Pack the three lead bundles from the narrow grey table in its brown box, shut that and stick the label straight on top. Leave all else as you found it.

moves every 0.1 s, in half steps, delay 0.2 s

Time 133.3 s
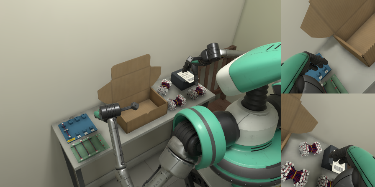C540 R564673487501600500463500593096t515488623i521606624m504606625r487607622l472604602e655644482 L467692421499600501537501407096t515512623i521394624m504394625r487393622l472396602e499698338

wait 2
R499502496497502503500
R496506490492504508500
R493512484484506513500e510506499
R490516479479508516500e513506499
R486518472472512520500e516508499
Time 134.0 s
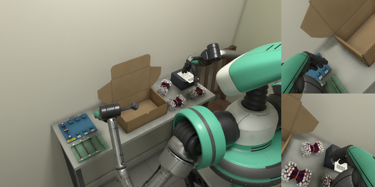C540 R563674486498600498464502593096t515488623i521606624m504606625r487607622l472604602e655644482 L467693422500600501537501407096t515512623i521394624m504394625r487393622l472396602e499698338

R482520465465516524500e517510497
R480518458458520528500e521512496
R480516452451524530500e523514494
R480514446443530531500e528518494
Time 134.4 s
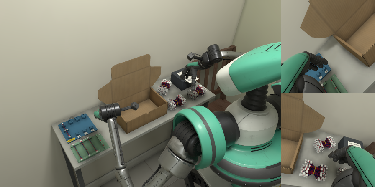C540 R560677480484597480470515594096t515488623i521606624m504606625r487607622l472604602e658646482 L467693422500600501537501407096t515512623i521394624m504394625r487393622l472396602e499698338

R480506443435536531500e530518493
R479500442426542531500e534520492
R479488445417548530500e534520489
R482480448408552527500e537520486
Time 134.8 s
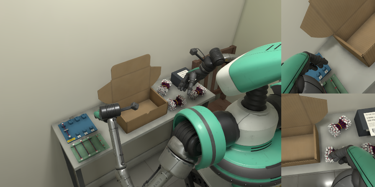C540 R555680468458576451483546587096t515488623i521606624m504606625r487607622l472604602e663649480 L467693421500600501537501407096t515512623i521394624m504394625r487393622l472396602e499698338

R484472456400558524500e538520484
R486466466391562518500e540520483
R490462479384564514500e540520480
R493456496377564510500e541518479
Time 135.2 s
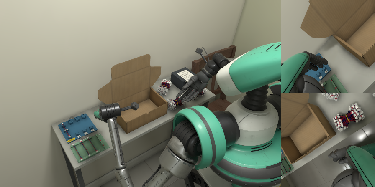C540 R549674457425529440496588547096t515488623i521606624m504606625r487607622l472604602e670653478 L467693421500600501537501407096t515512623i521394624m504394625r487393622l472396602e499698338

R499458513368564507500e544518476
R500456531360566504500e541516476
R503448557350566509500e540516475
R501434589352566521500
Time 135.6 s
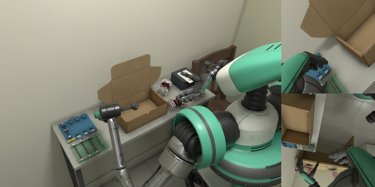C540 R547663458403482485490589455096t515488623i521606624m504606625r487607622l472604602e678657474 L467693421500600501537501407096t515512623i521394624m504394625r487393622l472396602e499698338

R500416627368566535500
R504400660394568547500 L500498500
R520400681414570550500e484522504
R537418689424572545500e477528508
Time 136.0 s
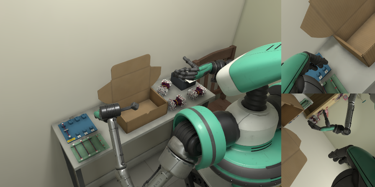C540 R547651476411483543454521414096t515488623i521606624m504606625r487607622l472604602e684659470 L467693421500600501537501407096t515512623i521394624m504394625r487393622l472396602e499698338

R557450687426570537500e473530507
R569484671426568528500e473530507
R578516648424562520500e473528507
R578546620419554513500e475528506
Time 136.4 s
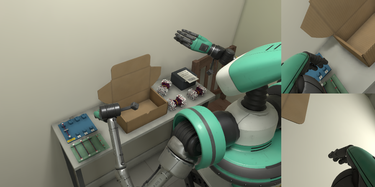C540 R554636515447499585422460451096t515488623i521606624m504606625r487607622l472604602e680663471 L467692421500600501538501407096t515512623i521394624m504394625r487393622l472396602e499698338

R574566590419546507500e476526504
R566578561421536503500e475524503
R558586533422526499500e477524503
R551582508425518496500e479520501
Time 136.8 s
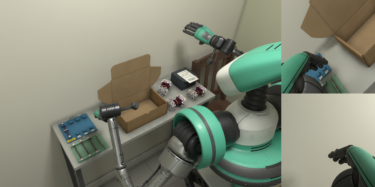C540 R573648542482552584421442519096t515488623i521606624m504606625r487607622l472604602e676668472 L467692422499600501537501407096t515512623i521394624m504394625r487393622l472396602e499698338

R544578490429512494500e483518500
R541570479435506494500e487516499
R542564472442502493500e492516497
R542554469449500492500e496514496
